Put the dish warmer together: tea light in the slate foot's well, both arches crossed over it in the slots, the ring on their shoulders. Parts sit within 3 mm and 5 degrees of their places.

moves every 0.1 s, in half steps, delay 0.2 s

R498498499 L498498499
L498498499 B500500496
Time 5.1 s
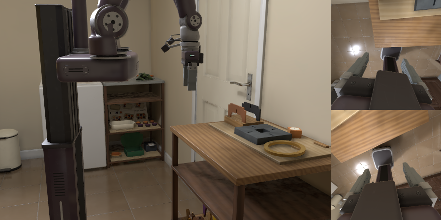C514 R523549538501600500508500400094e495429527 L528544607500600500507500400094e490428607

B500498487
B499497475
B499496463
B499494452
B498493443
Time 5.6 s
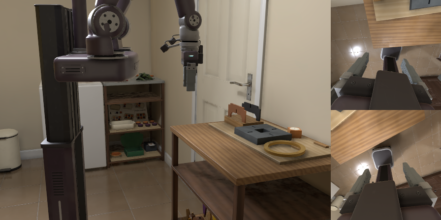C514 R521549531500600500501500400094e492429522 L532544599500600500500500400094e493428602

B498492435
B498492430
B497491426
B497491426
B498492427
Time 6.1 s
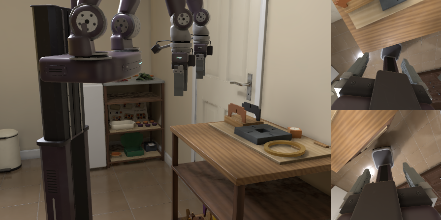C514 R510549506500600500476500403094e480429505 L538544570500600500475500403094e501428582

B498492431
B498492437
B498494445
B499495455
B499496465
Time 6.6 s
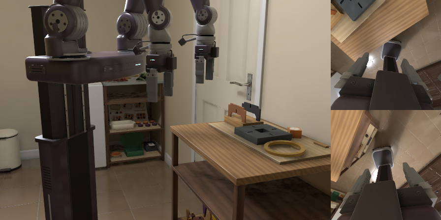C514 R495549486500600500454500411094e467429493 L537544542500600500453500412094e504428564

B499497478
B500499490
B502501493
B504503484
B507506472
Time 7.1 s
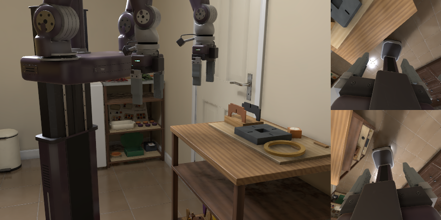C514 R488549479501600500445500416094e459429488 L534544530500600500444500417094e505428554

B510508460
B513509450
B516511441
B518512435
B519513429
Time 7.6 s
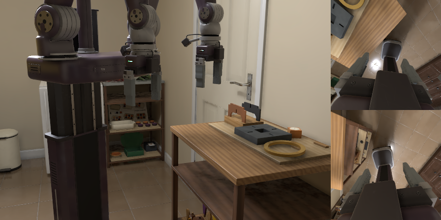C514 R484549472500600500434500425094e457429486 L538544517500600500433500425094e510428545

B520513426
B520513425
B519513426
B518513430
B517512435
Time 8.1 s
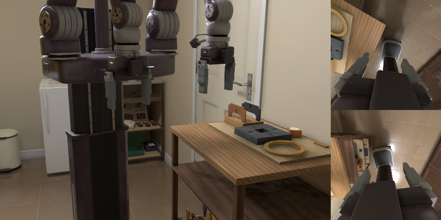C514 R473549459500600500414500448094e451429480 L538544485500600500414500449094e520428519

B515511443
B513509453
B510507463
B506504475
B503502487
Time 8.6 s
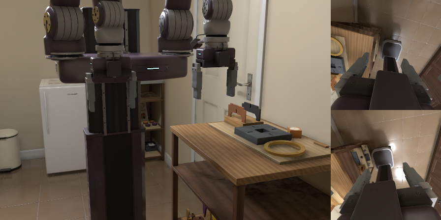C514 R464549452500600500406500467094e446429477 L532544465500600500405500468094e522428502

hold
hold
hold
hold
R500500500
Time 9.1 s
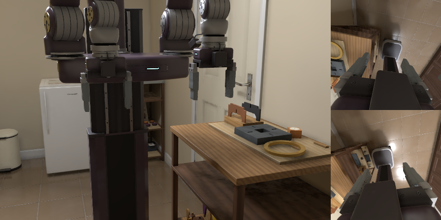C514 R462549452500600500405500469094e445429477 L531544463500600500405500470094e522428500

hold
hold
L501498505500500500476
L513504517500496500500
L527510533500490500500
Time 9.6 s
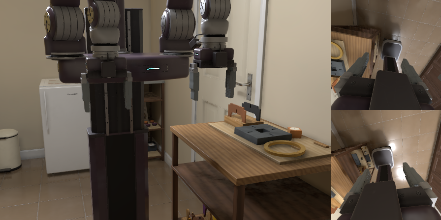C514 R462549452500600500405500469094e446429477 L531544463500600500405500470094e522428500

L551518554500484500500
L570524573500478500500
L579528585501476498500
L582530589501476498500
L582530589501474498500
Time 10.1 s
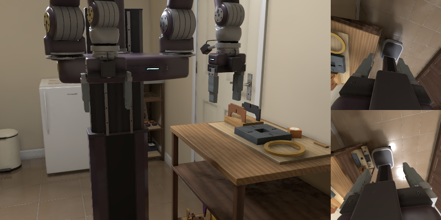C514 R462549452500600500405500469094e446429477 L544549476499600500410499457070e529429503

L580530588501474498500
L582530589502474497500
L583530590502474497500
L583530590501474498500
L582530589502474497500
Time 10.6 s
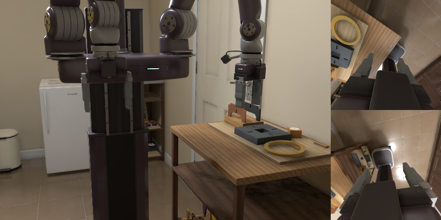C514 R462549452500600500405500469094e446429477 L568558499499600499423499436070e548434512

L582530589502474497500
L584530588502474497500
L583530587504474498500
L582530589503474499500
L583530587501474498500
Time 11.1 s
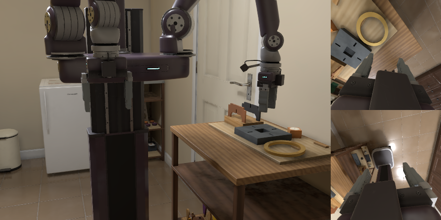C514 R463549452500600500405500469094e446429477 L591567523499600499441499419070e566443528

L583530587502474497500
L583528587504474498500
L583530587503474499500
L584532588501474498500
L581530586502476497500
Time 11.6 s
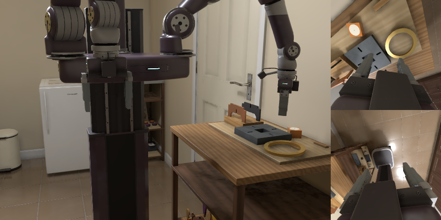C514 R463549452500600500405500469094e445429477 L617576549499600499465499406070e581460547

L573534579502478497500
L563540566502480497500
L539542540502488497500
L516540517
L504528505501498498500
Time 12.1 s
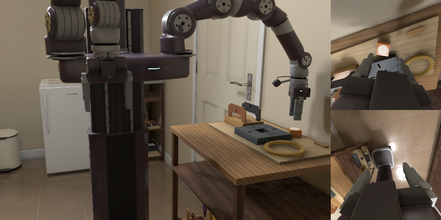C514 R463549452500600499405500469094e445429477 L635586567499600499483499401070e586478557

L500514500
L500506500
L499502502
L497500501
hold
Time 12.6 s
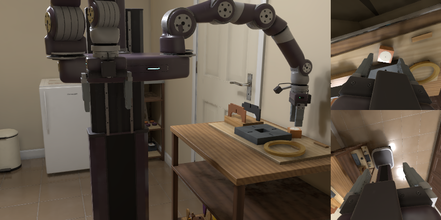C514 R463549452500600500405500469094e445429477 L636592568500600500484500401070e588486558

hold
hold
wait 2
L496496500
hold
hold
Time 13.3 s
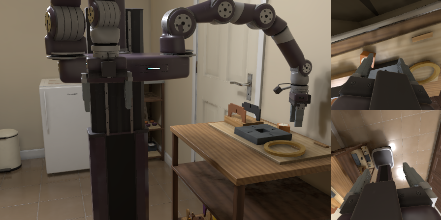C514 R463549452500600500405500469094e445429477 L636592568500600500484500401070e588486558

hold
L493490512
L488482528500502500500
L479470546
L474464559500502500500
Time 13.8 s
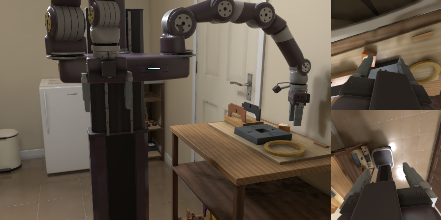C514 R463549452500600500405500469094e445429477 L635590571500600500484500401070e587484560

L476476555500502500500
L479494543500502500500
L487514525
L495524509
L496522502
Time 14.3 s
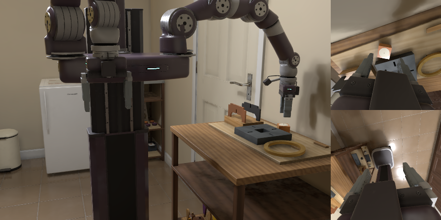C514 R462549452500600499405500469094e445429477 L630586583500600499482499402070e584479567

L499510502
L497504501
L498502499
hold
L498498499
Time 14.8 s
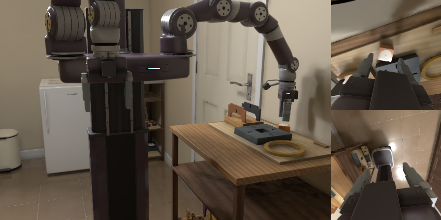C514 R462549452500600499405500469094e445429477 L630591584500600500482500402070e584483568

hold
hold
L497506501
L497516501
L500524500
L500530500
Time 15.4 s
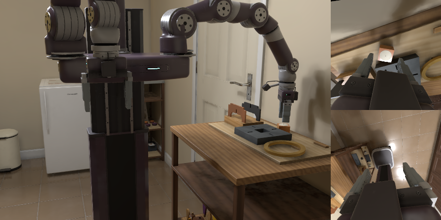C514 R462549452500600500405500469094e445429477 L630593584500600500482500402070e584485568

L498526499
L497518501
L497510501
L500504500
L498500499
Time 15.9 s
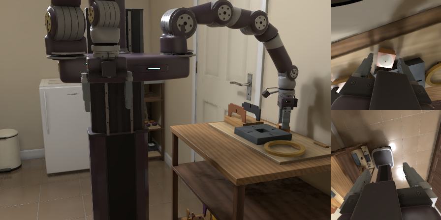C514 R463549452500600499405500469094e445429477 L630599584500600500482500402070e585491568

hold
hold
L497498501500502500460
L497498501500502500460
L498498499500500500460
L498498499500500500490
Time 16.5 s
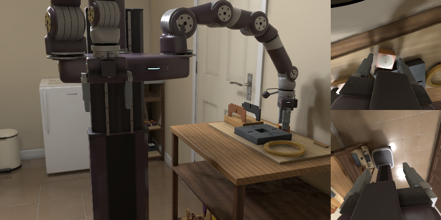C514 R463549452500600499405500469094e445429477 L630599584500600500481500402047e585492568

L498498499500500500490
L497498501500500500490
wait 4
L498480499
L498458499
L495434497500498500500
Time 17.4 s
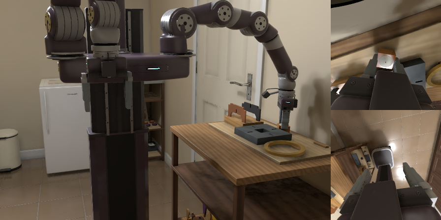C514 R463549452500600499405500469094e445429477 L630598584500600500481500402045e585490568

L487422494500494500500
L470438484500484500500
L451462473499476502500
L439482465501470503500
L434492462501466503500
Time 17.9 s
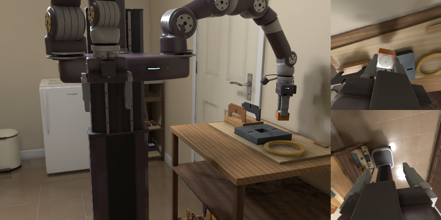C514 R462549452500600499405500469094e445429477 L624583581501600500492500400045e582472566

L432496461499464502500
L431498463499464502500
L438506467499470502500
L447516472500474500500
L466528482500482500500
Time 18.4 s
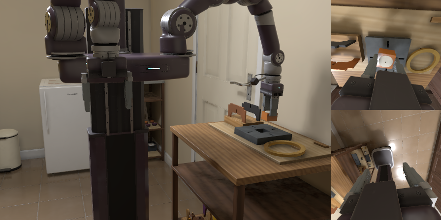C514 R463549452500600499405500469094e445429477 L608583572500600500522500402045e578464563

L482534491499492502500
L492524498
L496512500
L498504499
L498500499
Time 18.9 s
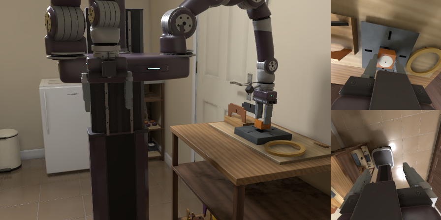C514 R463549452500600499405500469094e446429477 L602590569499600500533500405045e579467562

hold
hold
L499498502
hold
hold
hold
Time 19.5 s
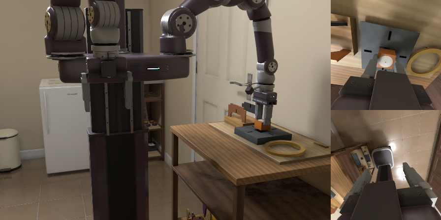C514 R463549452500600500405500469094e445429477 L602591569499600500532500405045e579468562

L498498499
L500500500
L499502502
L497504501
L497506501
L497508501
L498508499
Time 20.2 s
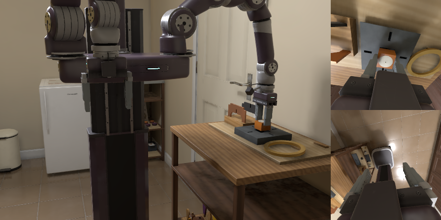C514 R463549452500600500405500469094e445429477 L602592569499600500532500405045e579469562

L498508499
L497510501
L499508502
L497506501
L497506501501498498500
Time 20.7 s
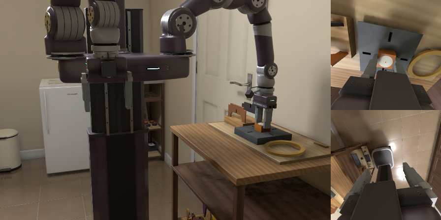C514 R463549452500600500405500469094e445429477 L602595569499600500532500405045e580472562

L497508501
L497508501500500500500
L497506501
hold
hold
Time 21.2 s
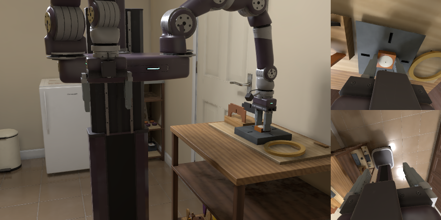C514 R463549452500600500405500469094e445429477 L602597569500600500533500406045e580474563

hold
L499500502
L499498502500500500517
hold
hold
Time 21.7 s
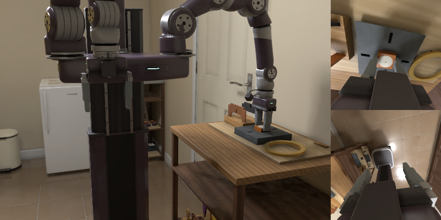C514 R463549452500600500405500469094e446429477 L602597569500600500533500406046e580474563

hold
L497494498
L498478499
L499458502500498500500
L498434511500490500500
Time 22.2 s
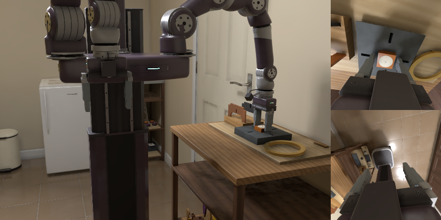C514 R463549452500600500405500469094e445429477 L602596569500600500533500406062e580474563

L499416521500480500476
L501426538500462500500
L500446554499444502500
L501464564499436502500
L502478567499432502500
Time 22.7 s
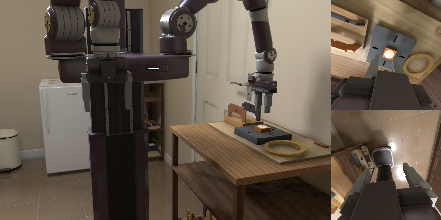C514 R462549452500600500405500469094e446429477 L603577577501600500558499419038e573458566

L502482567502432501500
L501480564502432501500
L503480565500432500500
L501482564500434500500
L501480564502434501500
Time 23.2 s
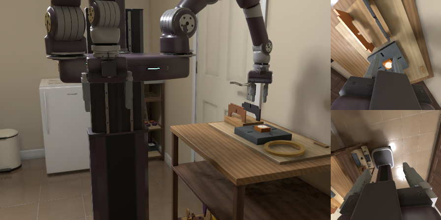C514 R463549452500600499405500469094e445429477 L604572593500600499594500466038e570457574

L501482564502434501500
L502494555502444501500
L502506543501456498500
L501520526501472498500
L497530510502488501500
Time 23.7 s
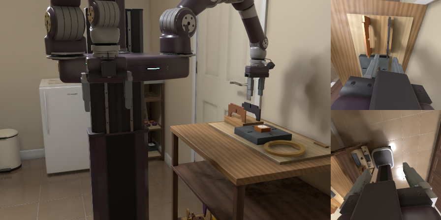C514 R462549452500600499405500469094e445429477 L605569610499600499597501524038e567460582

L499524502
L499512497501500498500
L499506497
L498502499
hold
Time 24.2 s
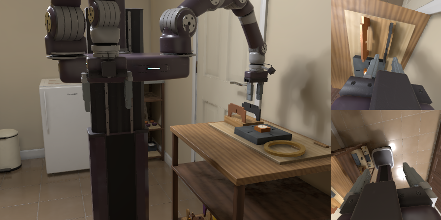C514 R463549452500600499405500469094e445429477 L605575613500600500594500533038e568466585

hold
L498508499
L498518499
L498526499
L497532498
L498530499
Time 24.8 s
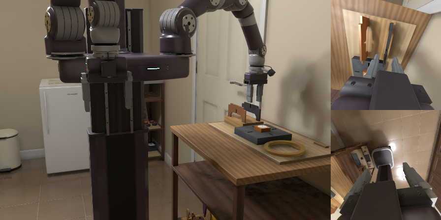C514 R462549452500600499405500469094e445429477 L605578613500600500594500533038e569469586

L499522497
L499510497
L498504499
hold
hold
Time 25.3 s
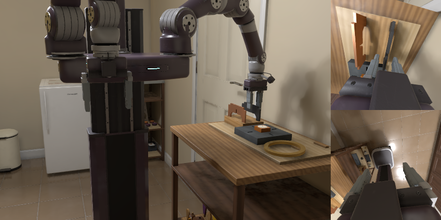C514 R463549452500600499405500469094e445429477 L605585612500600500594500533038e570473587

L498498499500500500462
hold
hold
hold
hold
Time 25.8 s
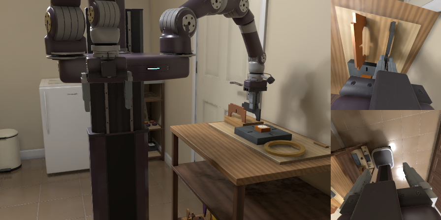C514 R462549452500600499405500469094e445429477 L605585613500600500594500533005e570474587

hold
L498480499
L498460499
L498432499
L497418493
L498426473
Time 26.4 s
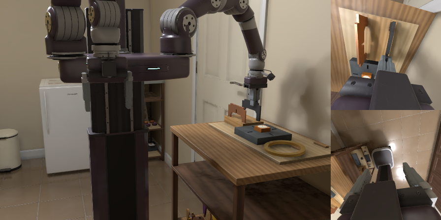C514 R463549452500600499405500469094e445429477 L605578612500600500594500533005e569467585

L497450447
L497476424
L499494406
L497502400
L496502399
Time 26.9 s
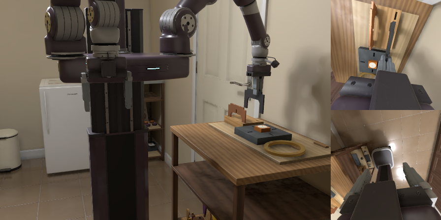C514 R463549452500600499405500469094e445429477 L605567597500600500594500533005e568455575

L495502401
Re499500502 L495504404e520488447
L496514411
L496524421
L495530450
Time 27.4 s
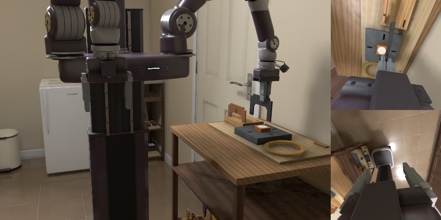C514 R462549452500600499405500469094e445429477 L604570570500600500594500533005e572451560

L496532479500500500500
L498522496
L496510500
L497502501
L498500499
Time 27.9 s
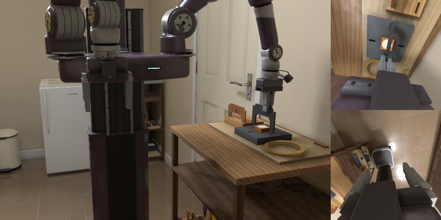C514 R463549452500600500405500469094e445429477 L604577563500600500594500533005e576456557

hold
hold
hold
hold
L496498502
L495498501503500499500
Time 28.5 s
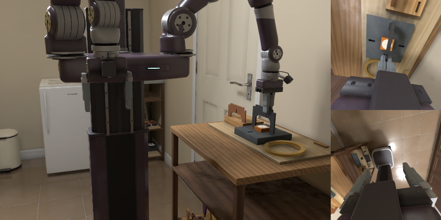C514 R463549452500600500405500469094e445429477 L604578563500600500594500533005e576457557

L496500500
L498504499
L498506499
L497506501
L496506502
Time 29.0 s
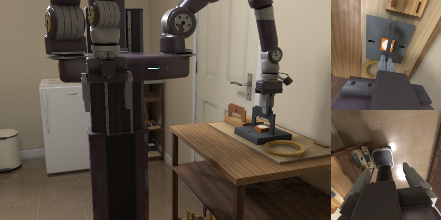C514 R463549452500600500405500469094e445429477 L604580563500600500594500533005e577458557

L497506501
L497506501
L497506501
L497504501
L497504501
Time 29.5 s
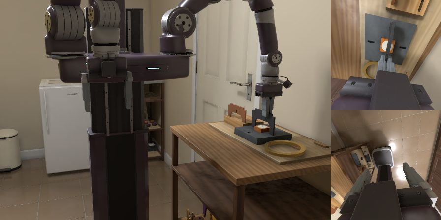C514 R463549452500600500405500469094e445429477 L604583563500600500594499533005e578461557

L496506502
L496506502
hold
L497504501
hold
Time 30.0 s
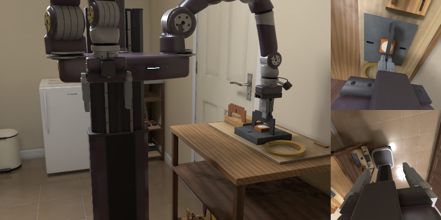C514 R462549452500600500405500469094e445429477 L604584563501600500594499533005e578462557

hold
L497500501
L496500500500500500510
L496498500500500500507
L497494501
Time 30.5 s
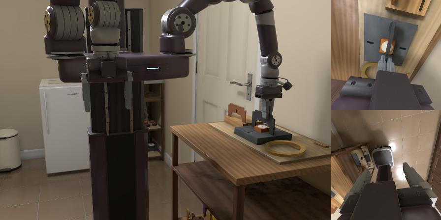C514 R463549452500600500405500469094e445429477 L604584563500600501594500533008e578462557

L497478501
L496458500
L494438506
L491428518499500502525
L481444547
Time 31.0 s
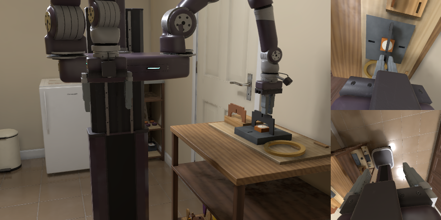C514 R463549452500600500405500469094e445429477 L604578563500600501594499533012e577458557

L469468575
L462486589
L461494596500500500500
L460498597
L459498599
